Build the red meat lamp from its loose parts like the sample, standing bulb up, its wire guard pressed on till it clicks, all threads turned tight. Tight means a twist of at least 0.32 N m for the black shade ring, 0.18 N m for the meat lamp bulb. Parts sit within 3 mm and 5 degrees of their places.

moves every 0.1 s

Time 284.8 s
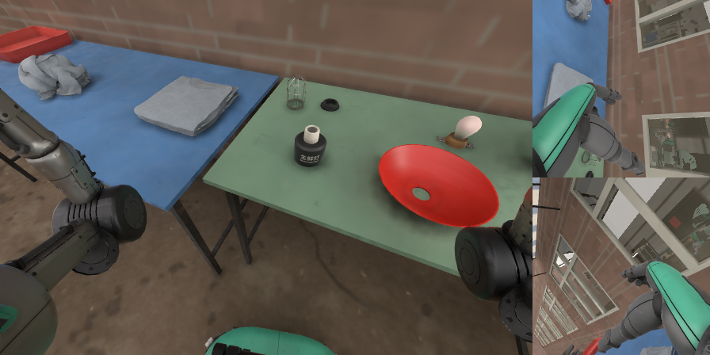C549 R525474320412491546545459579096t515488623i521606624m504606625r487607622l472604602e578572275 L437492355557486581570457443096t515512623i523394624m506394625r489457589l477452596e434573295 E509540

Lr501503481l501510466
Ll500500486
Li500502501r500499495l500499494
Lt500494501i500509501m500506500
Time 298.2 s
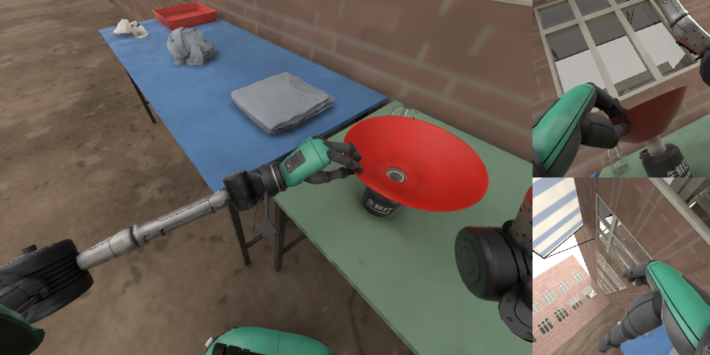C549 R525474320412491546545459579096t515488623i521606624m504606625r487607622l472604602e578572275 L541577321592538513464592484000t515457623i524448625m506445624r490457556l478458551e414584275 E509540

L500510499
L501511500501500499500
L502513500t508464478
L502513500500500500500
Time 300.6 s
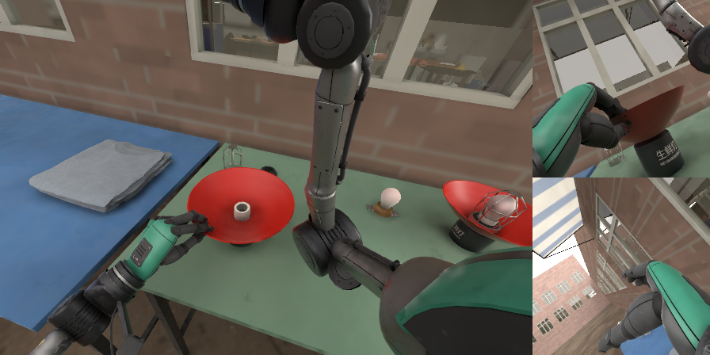C535 R463478312403491479485459590096t515488623i521606624m504606625r487607622l472604602e533576312 L476591324562538569482592466000t515457623i524448625m506445624r490457556l478458551e410592207 E469529

Lt508464479i492526485
L500499500
hold
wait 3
Ri501500500m501500500r500484501l500495502
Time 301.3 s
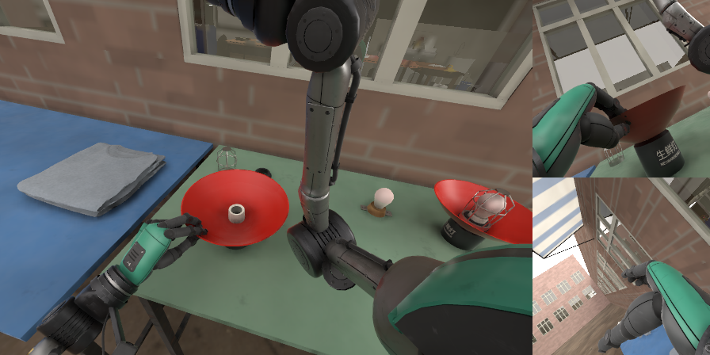C535 R462478312403491478483459590096t515488623i521606624m504606625r487607622l472604602e532576312 L474591324561538569483592465000t515457623i524448625m506446624r490457556l478458551e410592206 E468528

Ri502500500r500456492l502471507
Ri502500500m502500500r502439465l506443491
Rr503454448l507443463
Rr502480459l504468453
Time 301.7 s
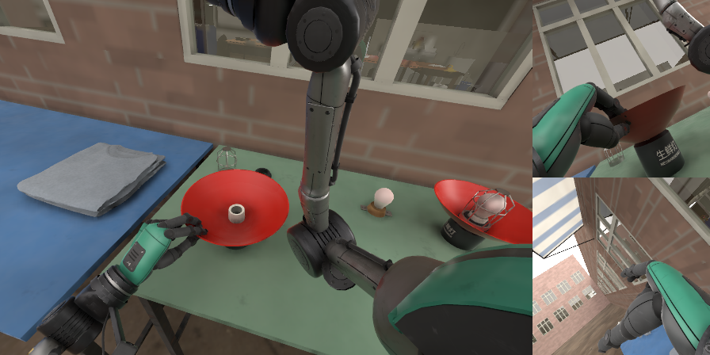C535 R462479312403491478483459590096t515488623i523605624m506606625r489542588l478545592e532576312 L474591324561538569483592465000t515457623i524448625m506446624r490457556l478458551e410592206 E468528

Rr501497482l501494468
Rl500501489
Rr500501496l501501497
R499500501500500499500
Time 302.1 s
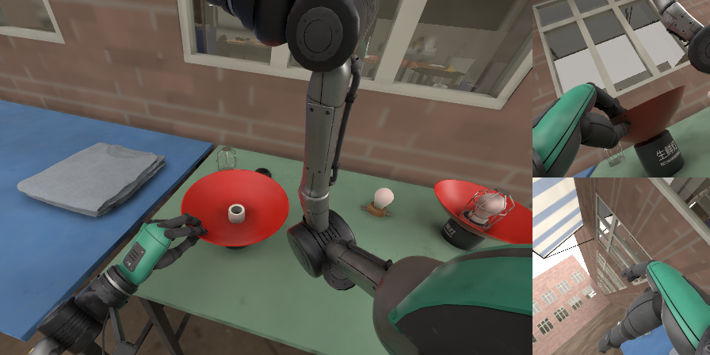C535 R462478312403491478483459590096t515488623i523606624m506606625r490540569l479539561e532576312 L474591324561538569483592465000t515457623i524448625m506446624r490457556l478458551e410592206 E468528

R494504507500501497500r500500498l500500499
R488509516499503494500r500500499
R482515526498505491500
R476521535497507487500
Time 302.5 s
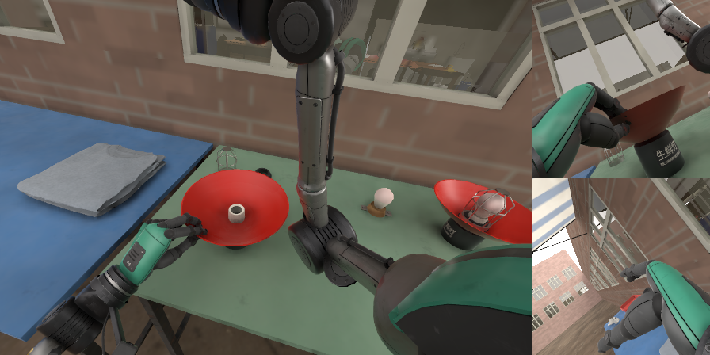C535 R458481317402498481483461591096t515488623i523606624m506606625r490540567l479539560e532575313 L474591324561538569483592465000t515457623i524448625m506446624r490457556l478458551e410592206 E468528

R473529544497509483500
R474537553497510480500
R477545560496512477500
R482552566496513474500
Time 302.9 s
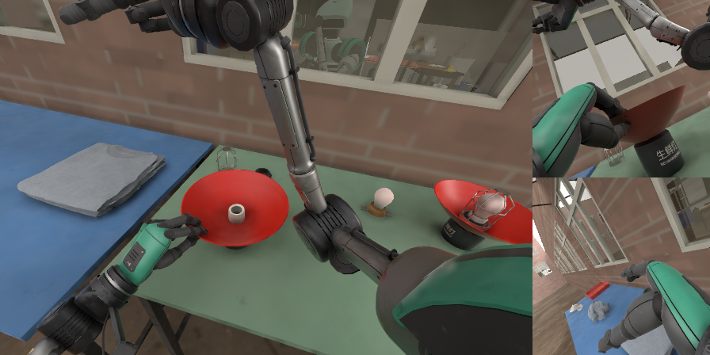C535 R446500342404528496487471595096t515488623i523606624m506606625r490540566l479539560e534570317 L474591324561538569483592465000t515457623i524448625m506446624r490457556l478458551e410592206 E468528

R491559571495514472500e509482511
R502564574494516470500e511481511
R516566574494516470500e510481510
R531566572494516470500e510482509
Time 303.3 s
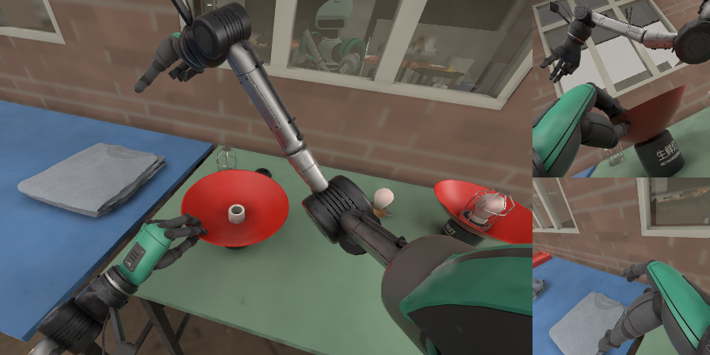C535 R445525370422562509496481598096t515488623i523606624m506606625r490540566l479539560e538563321 L474591324561538569483592465000t515457623i524448625m506446624r490457556l478458551e410592206 E468528

R544563569493517470500e510482509
R555558562492517471500e509482508
R563552554491517473500e509484507
R567544545491516476500e509484506
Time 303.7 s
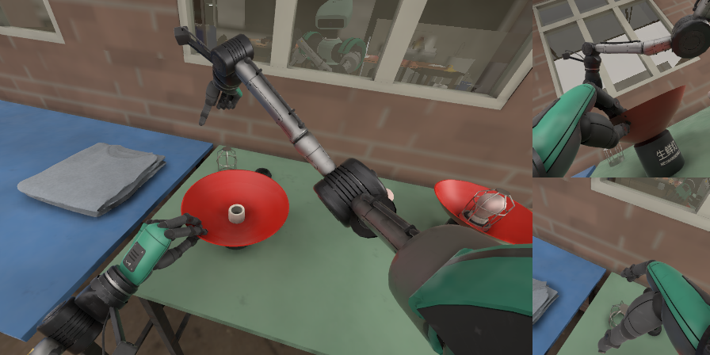C535 R470555402463592513517493598096t515488623i523606624m506606625r490540566l479539560e543555324 L474591324561538569483592465000t515457623i524448625m506446624r490457556l478458551e410592206 E468528

R568537535491515479500e509486505
R564528526492513482500e508487504
R558522519492511485500e506490503 Li492527484
R547516513494509488500e504492502
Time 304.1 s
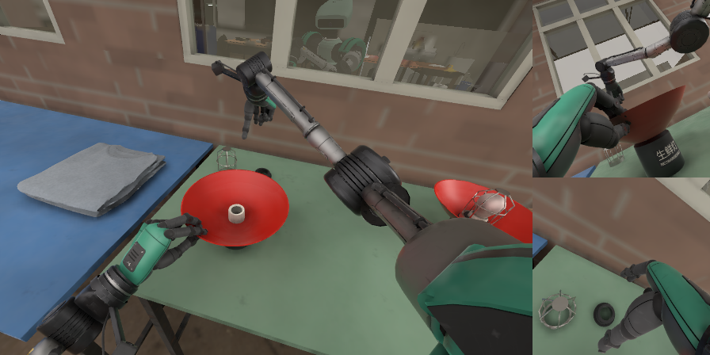C535 R498569414491599504534499594096t515488623i523606624m506606625r490540566l479539560e546550326 L474591324561538569483592465000t515457623i524449625m506446624r490457556l478458551e410592206 E468528

R535511508496507491500e504494501
R521506504497505495500
R510502501
hold
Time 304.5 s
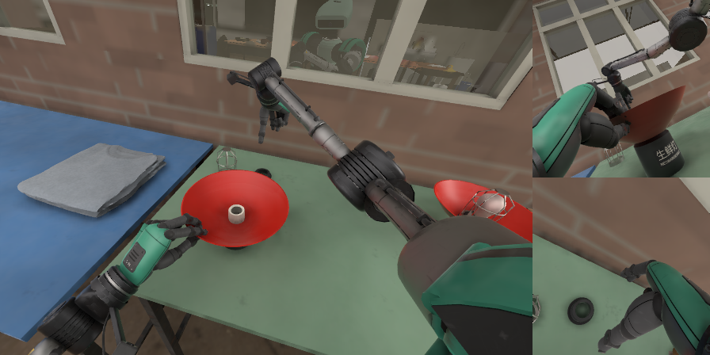C535 R509573416499600500541500591096t515488623i523606624m506606625r490540566l479539560e547548326 L474591324561538569483592465000t515457623i524449625m506446624r490457556l478458551e410592206 E468528

hold
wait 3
R499499499
hold
hold
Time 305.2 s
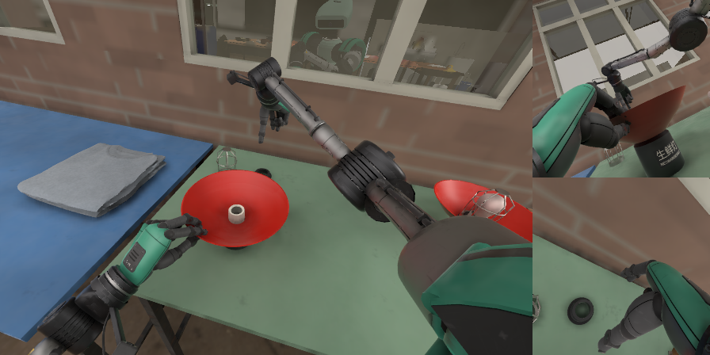C535 R509573416500600500541500591096t515488623i523606624m506606625r490540566l479539560e547548326 L474591324561538569483592465000t515457623i524449625m506446624r490457556l478458551e410592206 E468528

R500506500t500501500i500497501m500499500
R500514500t500506501i500490501m500493500
R500525499t500512501i500487501m500488500
R500533499500500499500t500507501i501495500m500488500
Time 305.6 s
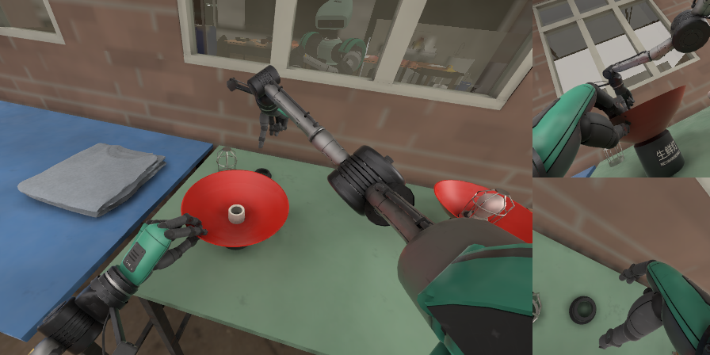C535 R509579416500600500541500591088t515494624i523595626m506599625r490540566l479539560e548551326 L474591324561538569483592465000t515457623i524449625m506446624r490457556l478458551e410592206 E468528

R501539500t500505500i501497500m500495500
R501540500t500504500m500497500
R500540500t500509501i500495500m500496500r500500499l500500499
R500537499t500502500i500499500m500499500l501500500
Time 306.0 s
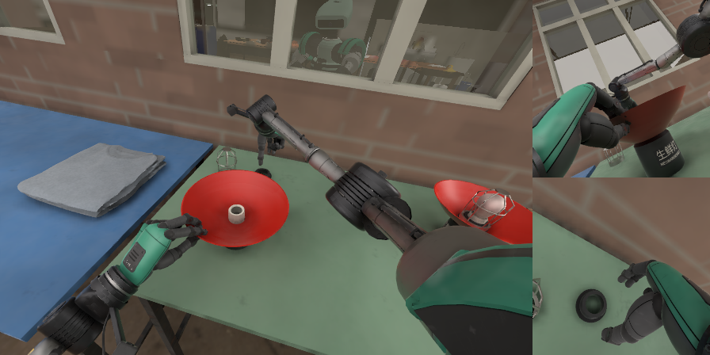C535 R509594416501600500541500591077t515500624i524593626m506593625r490540566l479539560e548558324 L474591324561538569483592465000t515457623i524449625m506446624r490457556l478458551e410592206 E468528

R500528499
R500517500
R500508500
hold
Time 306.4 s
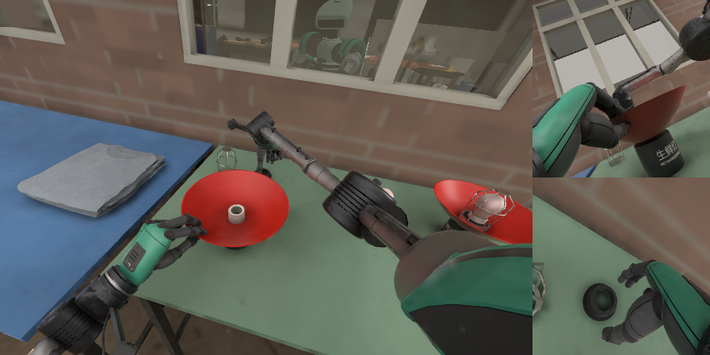C535 R509606416501600500541500591075t515502624i524592626m506592625r490540566l479539559e547561323 L474591324561538569483592465000t515457623i524449625m506446624r490457556l478458551e410592206 E468528

hold
hold
R499501502
R497504504
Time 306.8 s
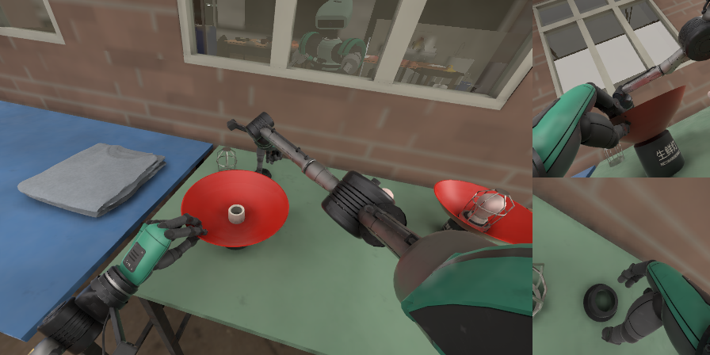C535 R509606417500600500541500591075t515502624i524592626m506592625r490540566l479539559e547561323 L474591324561538569483592465000t515457623i524449625m506446624r490457556l478458551e410592206 E468528

R495508505
R495512506
R497514505
R498513502501500501500
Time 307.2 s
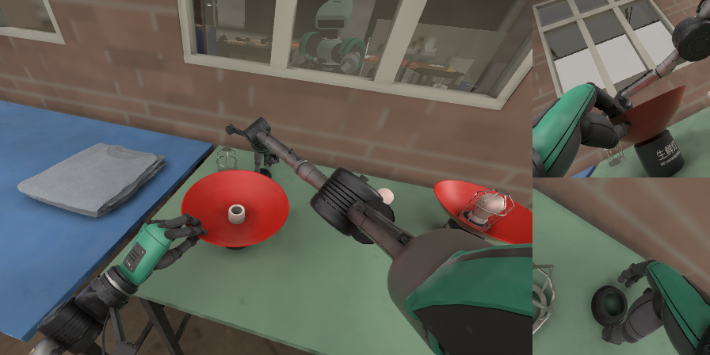C535 R507612419500600499541500591075t515502624i524592626m506592625r490540566l479539559e541560323 L474591324561538569483592465000t515457623i524449625m506446624r490457556l478458551e410592206 E468528

R499510501
R500507500
hold
hold
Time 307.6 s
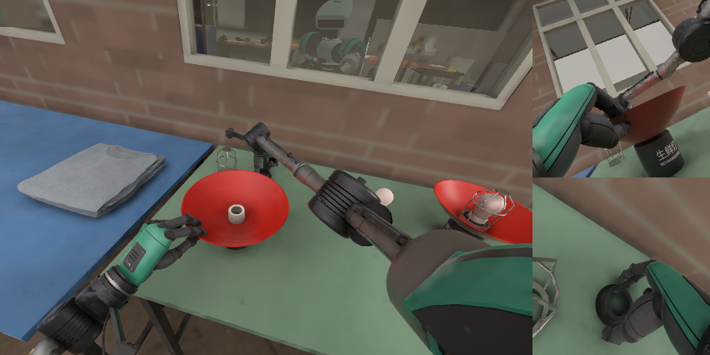C535 R507614419500600500541500591075t515502624i524592626m506592625r490540566l479539559e540561322 L474591324561538569483592465000t515457623i524449625m506446624r490457556l478458551e410592206 E468528

hold
Lt508464478i492528483m499521485
Rt500503500i500498500m500497500
Rt500508500i500493500m500492500
Rt500512500i500489500m500488500
Rt500512500i500489500m500488500
Rt500511500i500489500m500488500
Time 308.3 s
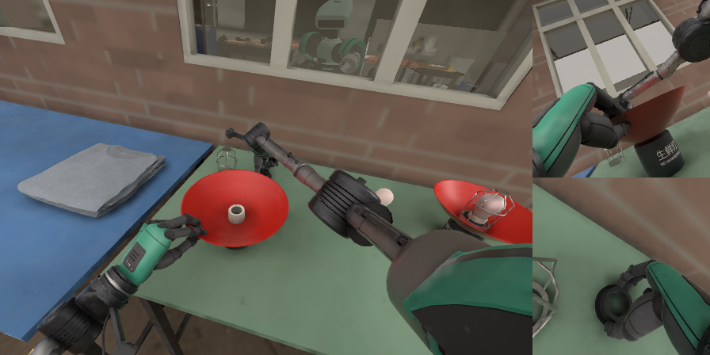C535 R507614419500600500541500591054t515512624i524581626m506581625r490540566l479539559e540561322 L474591324561538569483592465000t514457623i524449625m505446624r490457556l478458551e410592206 E468528

Rt500498500i500488500m501500500
Rt501517498i499494499m500492498r500500499l500500499
Rt503537491i498487497m500485495r500500497l500500498
Rt505551482i497481494m499478492l500500497
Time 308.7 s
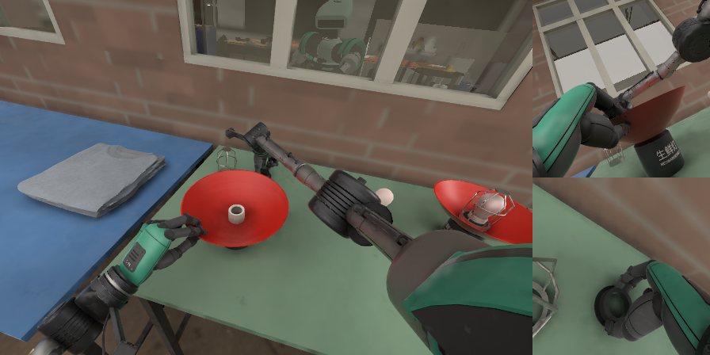C535 R507614419500600500541500591051t515512625i524577626m506579625r490540565l479539559e540561322 L474591324561538569483592465000t514457623i524449625m505446624r490457556l478458551e410592206 E468528

Rt505548483i497478495m499477492r500500497
Rt505549482i497474494m499473491r500500497l501501497
R500496500t504548482r500500497
R500491500i497473493r500500497l501501498
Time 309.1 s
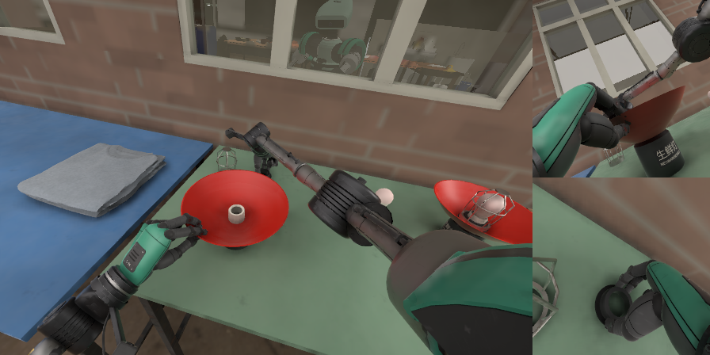C535 R507614419500600500541500591049t516515625i524578625m504579625r490540561l479540555e540561322 L474591324561538569483592465000t514457623i524449625m505446624r490457556l478458551e410592206 E468528

R500483500t504549481r500500497l500500498
R500477500
R500477500500500499500i498474493m501474491r500501498l500500498
R500482499
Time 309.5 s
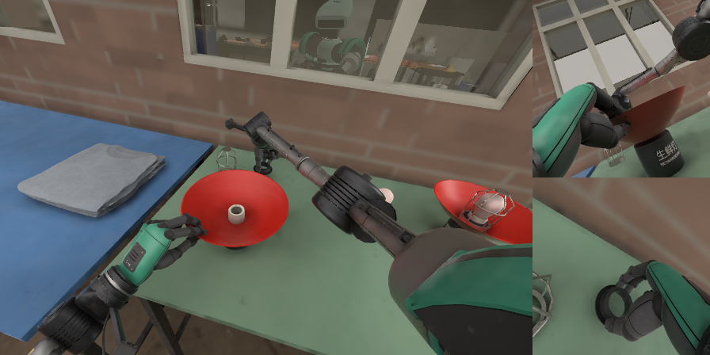C535 R507607419500600500541500591049t516515625i523578625m504579625r490540558l479540553e542559323 L474591324561538569483592465000t514457623i524449625m505446624r490457556l478458551e410592206 E468528

R500491499
Rt503549481r499501499l500501499
hold
R500499500
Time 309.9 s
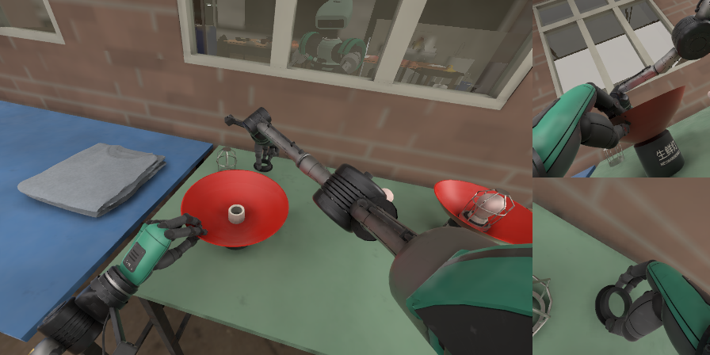C535 R507603419501600500541500591049t514514624i524577625m505579625r490541557l479541551e542558323 L474591324561538569483592465000t514457623i524449625m505446624r490457556l478458551e410592206 E468528

R500498500500499500500r500502499l500501500
R500497499500497500500
R500494497500494500500e513500502
R500490495500489500500
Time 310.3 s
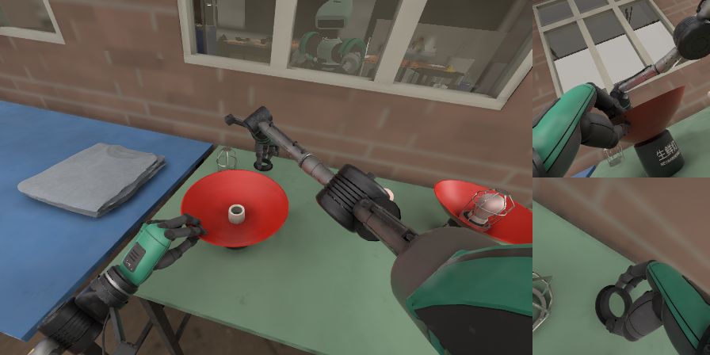C535 R507602419501600500537499593049t514514624i524577625m505579625r490543556l478542551e545558324 L474591324561538569483592465000t514457623i524449625m505446624r490457556l478458551e410592206 E468528

R499486493500485500500
R498481489499480501500
R497478486499476501500
R497477482500473500500
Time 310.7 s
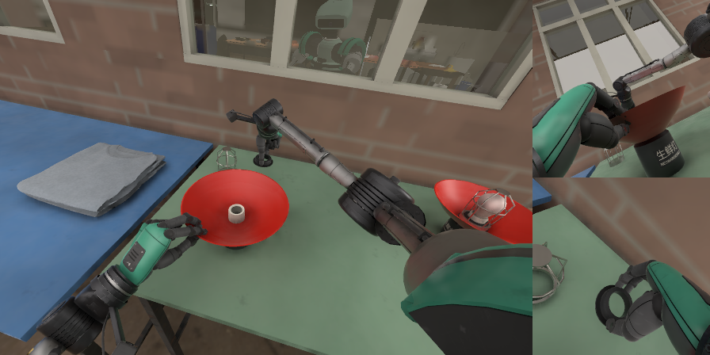C535 R506594414500600500509500600049t514514624i524577625m505579625r490543556l478542551e556560323 L474591324561538569483592465000t514457623i524449625m505446624r490457556l478458551e410592206 E468528

R496477479500472500500
R496478476499472501500
R496479474499472501500
R495481472499472501500
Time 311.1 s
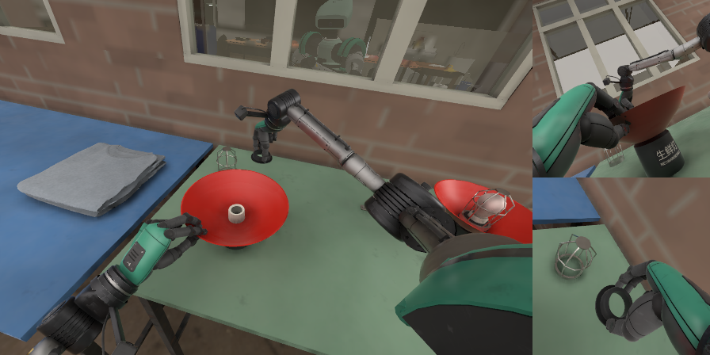C535 R504585404501600501467499594049t514514624i524577625m505579625r490543556l478542551e568560321 L474591324561538569483592465000t514457623i524449625m505446624r490457556l478458551e410592206 E468528

R494482470499471501500
R494485468499471500500
R494486467499472500500t506549481
R494489466499472501500
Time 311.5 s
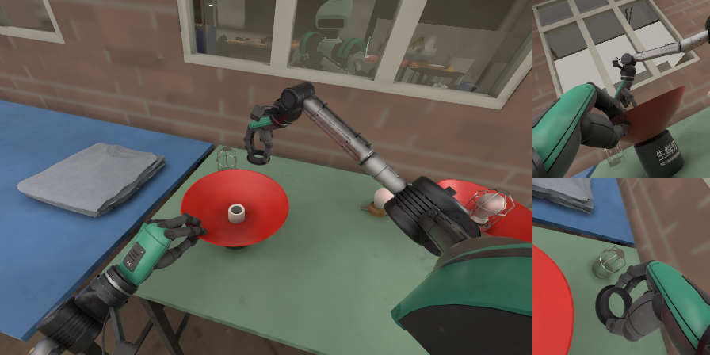C535 R501578390501600501431500572049t514514624i524577625m505579625r490543556l478542551e576559318 L474591324561538569483592465000t514457623i524449625m505446624r490457556l478458551e410592206 E468528

R493491466499472501500e512496496
R493493466499472500500
R494494466499472500500
R494497466499471501500
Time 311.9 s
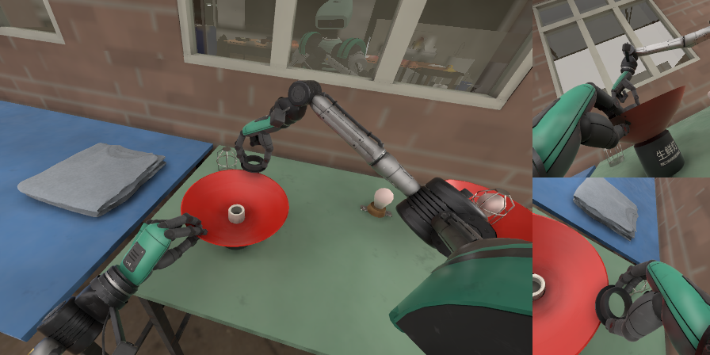C535 R498575375500600502407500537049t514514624i524577625m505579625r490543556l478542551e580558317 L474591324561538569483592465000t514457623i524449625m505446624r490457556l478458551e410592206 E468528

R494499467499471501500
R494500468499472500500
R494502469499472500500
R494505470499472500500
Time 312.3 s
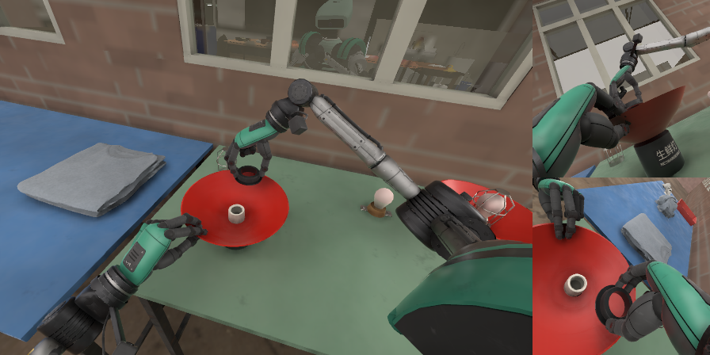C535 R496575363500600502400500500049t514514624i524577625m505579625r490543556l478542551e580560316 L474591324561538569483592465000t514457623i524449625m505446624r490457556l478458551e410592206 E468528

R494507472499472500500
R495508475499472500500
R495509478499472500500
R496510481499473500500
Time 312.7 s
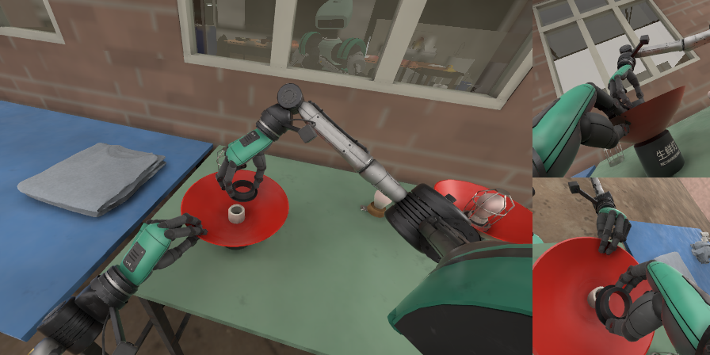C535 R493579350499600502411500454049t514514624i524577625m505579625r490543556l478542551e575562317 L474591324561538569483592465000t514457623i524449625m505446624r490457556l478458551e410592206 E468528

R497510484499474500500
R498509488499478500500
R498507492500482500500
R499506495500488500500
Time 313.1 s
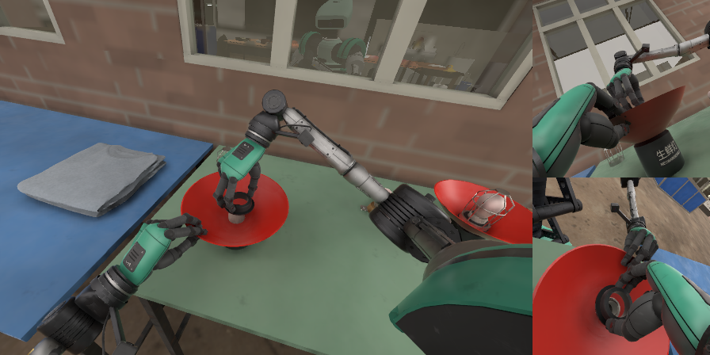C535 R492584345499600501432500427049t514514624i524577625m505579625r490543556l478542551e569564319 L474591324561538569483592465000t514457623i524449625m505446624r490457556l478458551e410592206 E468528

R500504497500492500500
R500501498
hold
hold
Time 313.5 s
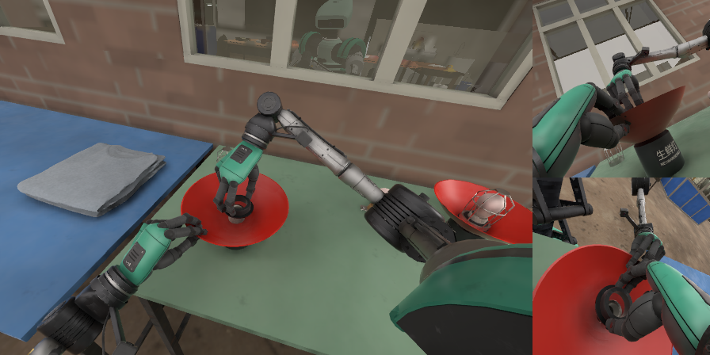C535 R492585344498600501437500422049t514514624i524577625m505579625r490543556l478542551e568564319 L474591324561538569483592465000t514457623i524449625m505446624r490457556l478458551e410592206 E468528

hold
R500500501
R499501502
R498502503
R498502503
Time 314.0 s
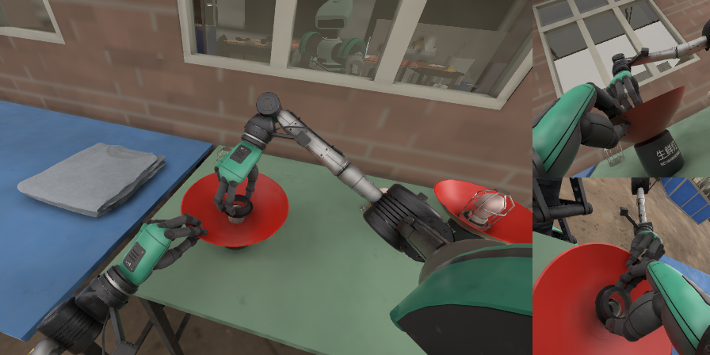C535 R492585345499600501437500422049t514514624i524577625m505579625r490543556l478542551e567564319 L474591324561538569483592465000t514457623i524449625m505446624r490457556l478458551e410592206 E468528

R498503503
R499503503
R499503502
R500504501501500499500
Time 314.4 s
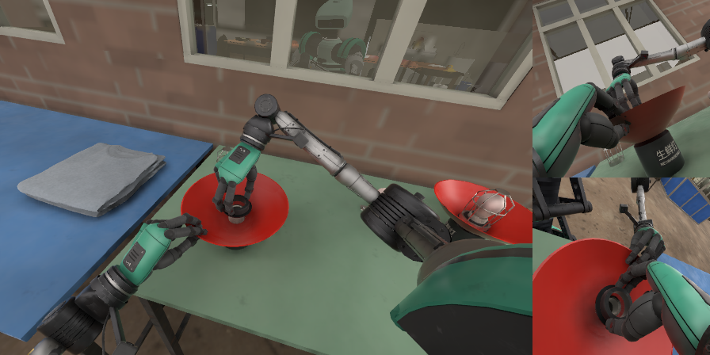C535 R491587346499600501437499422049t514514624i524577625m505579625r490543556l478542551e566565319 L474591324561538569483592465000t514457623i524449625m505446624r490457556l478458551e410592206 E468528

R500505500
R500505500500500500500
R500505500t507549481i496474493
R500505499 Lt507464479m499521486
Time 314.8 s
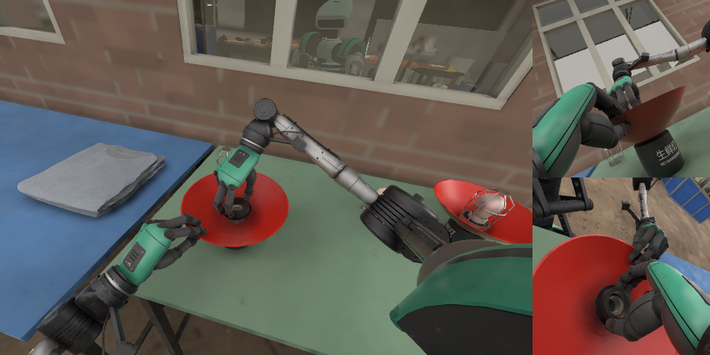C535 R491589346499600501437500422049t515514625i524578625m505579625r490543556l478542551e566565319 L474591324561538569483592465000t514457623i524449625m505446624r490457556l478458551e410592206 E468528

R500505499
R501505500
R501506500
R501506500t503549481m502474492
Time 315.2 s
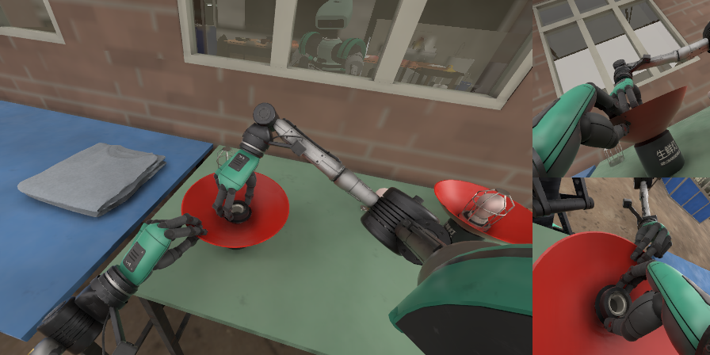C535 R491591346499600501437500422049t517514625i523578625m505579625r490543556l478542551e566566318 L474591324561538569483592465000t514457623i524449625m506446624r490457556l478458551e410592206 E468528

R500505500
R500505500
R500505500
R501504500
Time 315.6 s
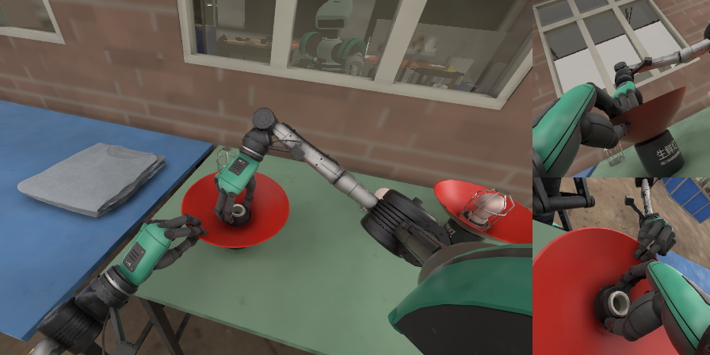C535 R491594346499600501437500422049t517514625i523578625m508579626r490543556l478542551e566567318 L474591324561538569483592465000t514457623i524449625m506446624r490457556l478458551e410592206 E468528

R501503500
R500499500
Rt502549481m498474492
hold
